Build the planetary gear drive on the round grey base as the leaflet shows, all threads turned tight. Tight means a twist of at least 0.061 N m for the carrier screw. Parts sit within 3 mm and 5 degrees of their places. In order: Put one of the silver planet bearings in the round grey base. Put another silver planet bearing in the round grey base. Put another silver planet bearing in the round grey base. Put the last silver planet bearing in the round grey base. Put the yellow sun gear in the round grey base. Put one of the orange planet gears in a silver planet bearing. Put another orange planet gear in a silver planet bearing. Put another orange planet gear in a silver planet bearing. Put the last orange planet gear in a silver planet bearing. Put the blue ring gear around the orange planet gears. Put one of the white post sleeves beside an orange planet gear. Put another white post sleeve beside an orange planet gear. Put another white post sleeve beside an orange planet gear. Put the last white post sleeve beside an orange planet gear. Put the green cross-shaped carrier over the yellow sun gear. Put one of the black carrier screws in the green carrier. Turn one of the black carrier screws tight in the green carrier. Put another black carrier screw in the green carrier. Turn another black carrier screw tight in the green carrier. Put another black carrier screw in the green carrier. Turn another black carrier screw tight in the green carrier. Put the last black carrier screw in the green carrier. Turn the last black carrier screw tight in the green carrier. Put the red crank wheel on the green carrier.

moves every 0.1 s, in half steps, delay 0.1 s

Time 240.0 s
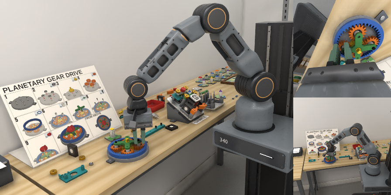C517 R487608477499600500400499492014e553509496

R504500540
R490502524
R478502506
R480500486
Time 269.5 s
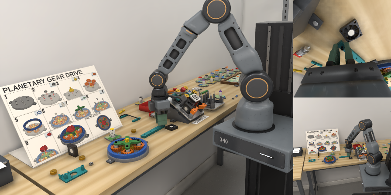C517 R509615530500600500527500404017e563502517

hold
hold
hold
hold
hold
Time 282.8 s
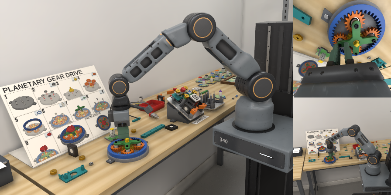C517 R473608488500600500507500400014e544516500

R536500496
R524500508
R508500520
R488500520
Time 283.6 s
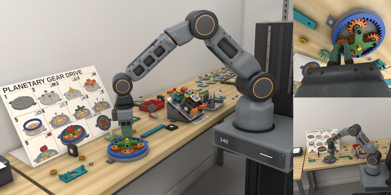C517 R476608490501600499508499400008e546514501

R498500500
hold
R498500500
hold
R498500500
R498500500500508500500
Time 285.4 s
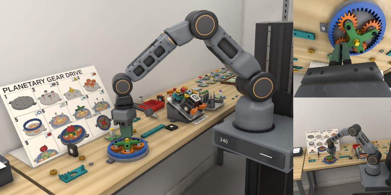C517 R476608489500600500461500408006e546514501

R500500500500524500500
hold
hold
R500500500500500500510
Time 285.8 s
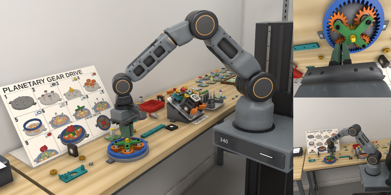C517 R476608489500600500437500423007e546514501

hold
hold
hold
hold
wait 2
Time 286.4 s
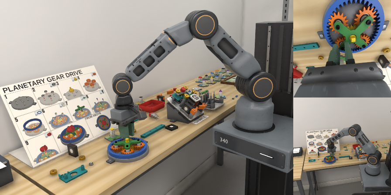C517 R476608489500600500437500423017e546514501

hold
R500488500
R502472504
R510460526500496500500
R523456554500494500500
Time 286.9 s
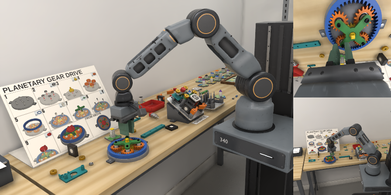C517 R476604490500600500437500422017e547513501

R533470580500492500500
R539490594500492500507
R543500600502492498500
R543500602502492498515
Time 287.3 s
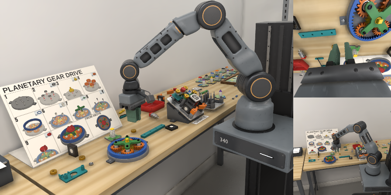C517 R483600508500600500442500419017e554507508

R543500602500492500500
R543500602500490500516
R543498602500490500500
R543500602502492500508
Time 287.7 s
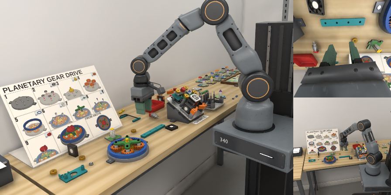C517 R493599530500600499448500415039e561503515

R543500602502492500500
R541500602500492498508
R541500602500492498500
R543500602502492500505
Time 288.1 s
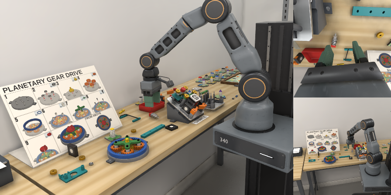C517 R502599552500600499453499412054e565502523

R543500602502492500500
R543500602502492500500
R541502602500492500500
R541500602500492498500
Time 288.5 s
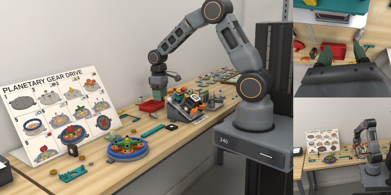C517 R511599574500600500459500409059e567503531

R543500602502490498500
R543500602502490500500
R543500602500492500500
R541502602500492500500
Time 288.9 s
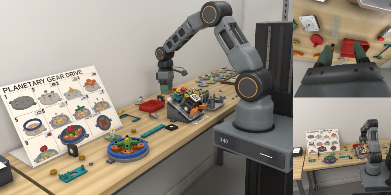C517 R521599596500600500465500406059e569507541

R541504598502492500500
R539508588502494500500
R525518560500496500500
R510526528500496500500
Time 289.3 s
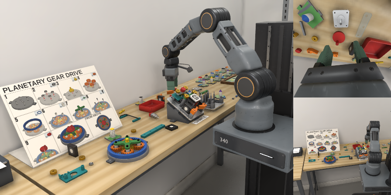C517 R529601616500600500470500405059e570513552

R502520508
hold
hold
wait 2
R494506498
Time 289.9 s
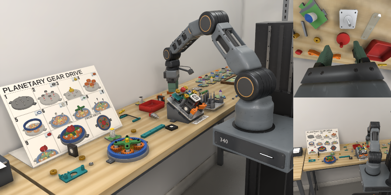C517 R530604618500600500471500404059e569516555

R490514498
R492526498
R496532498
R500524498
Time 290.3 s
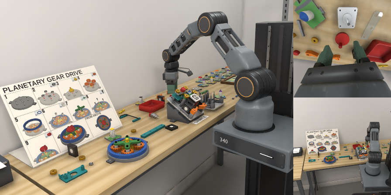C517 R528607618500600500471500404059e568517556

R500508500
hold
hold
R500514500
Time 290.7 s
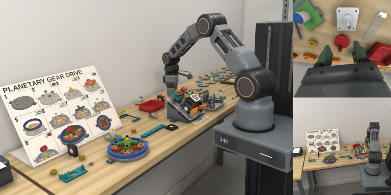C517 R528610618500600500471500404059e568518557

R500530500
R500538500
R500534500
R502522498
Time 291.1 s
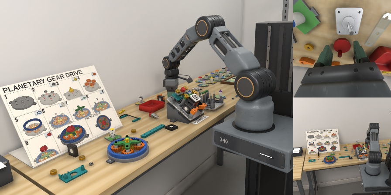C517 R528616618500600500471500404059e567520558

R500510500
R500502500
hold
R500500500500500498476
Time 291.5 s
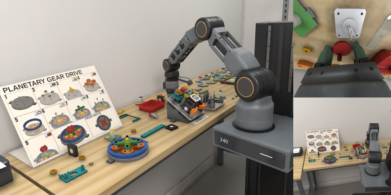C517 R528618618500600500471500404059e566522559

hold
R500500500500500500500
hold
hold
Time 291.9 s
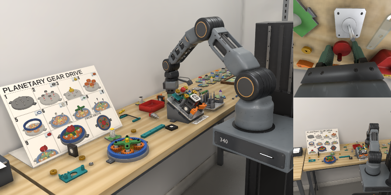C517 R528618618500600500471500404049e566522559

hold
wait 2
R500488500
R500472500
R500448500
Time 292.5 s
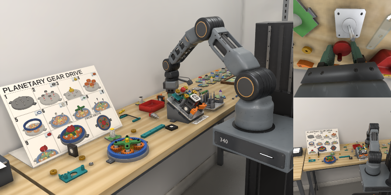C517 R528617618500600500471500404047e566521559

R498430496500502500500
R486424476500512500500
R473432452500522500500
R461458428500526500500
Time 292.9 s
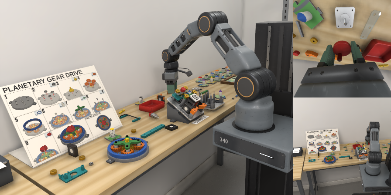C517 R527604616500600500468500405047e568515554

R451484413500528500500
R447500407500528500500
R447502405500528500500
R449500405498528500500
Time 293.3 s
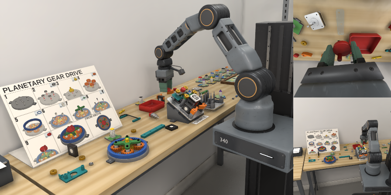C517 R517599598500600501449501414047e567509543

R449498405498528500500
R449500405500526500500
R451500405500526502500
R453500402500528502500
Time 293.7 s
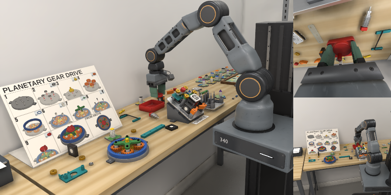C517 R506599577501600500432501427047e564506534

R455500402500528500500
R459500400500528500500
R461500400498528502500
R461500398498528502500
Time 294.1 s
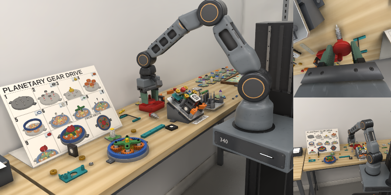C517 R497599556501600501418501442047e562505525

R463500398500528500500
R467500398500528500500
R469500396498528500500
R471500396498528500500
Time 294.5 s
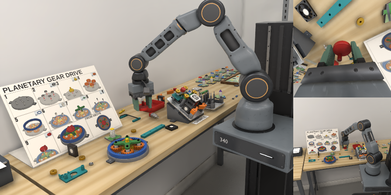C517 R489599533500600501408501461047e559505517

R473500396500526500500
R475500396500526502500
R475500396500528502500
R475502394498528500500
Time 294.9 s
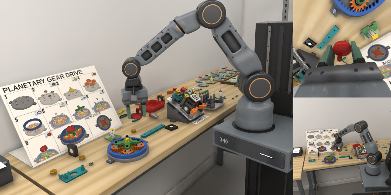C517 R483599511500600501402500480047e555506509

R475502394498528500500
R475502398500528502500
R477506408500526502500
R485520440498518500500
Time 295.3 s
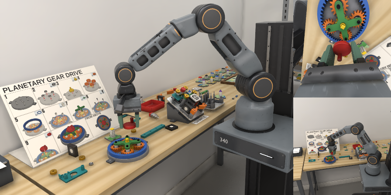C517 R478599488500600501400500502047e551510500

R494528472498510500500
R498518492
hold
hold
